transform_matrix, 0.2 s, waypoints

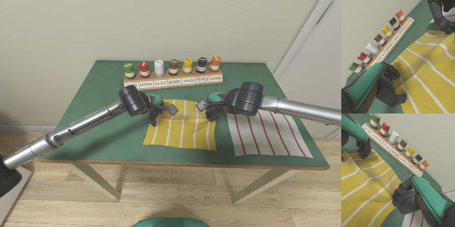R 485 -149 48, 1 0 -100, 99 15 0, 0, tips 17 37 123, 23 49 124, 7 46 125, -10 43 56, -22 42 51. L 508 54 15, 1 0 -100, -96 27 -1, 50, tips 15 -14 124, 21 -79 125, 4 -79 125, -13 -80 122, -28 -81 109. Base. Head 0 44. Camera 132 0 498, 63 0 -77, 0 -100 0
right matrix: -0.146 0.989 0.005 0.485 0.989 0.146 -0.001 -0.149 -0.001 0.005 -1.000 0.048; gripper: 0.000; thumb: 0.017 0.037 0.123; index: 0.023 0.049 0.124; middle: 0.007 0.046 0.125; ring: -0.010 0.043 0.056; little: -0.022 0.042 0.051
left matrix: -0.267 -0.964 0.010 0.508 -0.964 0.267 -0.005 0.054 0.002 -0.011 -1.000 0.015; gripper: 0.050; thumb: 0.015 -0.014 0.124; index: 0.021 -0.079 0.125; middle: 0.004 -0.079 0.125; ring: -0.013 -0.080 0.122; little: -0.028 -0.081 0.109
base: 0.000 0.000 0.000
head: 0.000 0.768

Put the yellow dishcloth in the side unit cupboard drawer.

right matrix: -0.147 0.989 0.005 0.485 0.989 0.147 -0.001 -0.149 -0.001 0.005 -1.000 0.048; thumb: 0.017 0.052 0.117; index: 0.021 0.042 0.121; middle: 0.005 0.038 0.120
left matrix: -0.267 -0.964 0.012 0.508 -0.964 0.267 -0.005 0.054 0.002 -0.013 -1.000 0.013; gripper: 0.041; thumb: 0.016 -0.019 0.124; index: 0.021 -0.074 0.125; middle: 0.004 -0.074 0.125; ring: -0.013 -0.075 0.122; little: -0.028 -0.075 0.109
head: 0.000 0.770
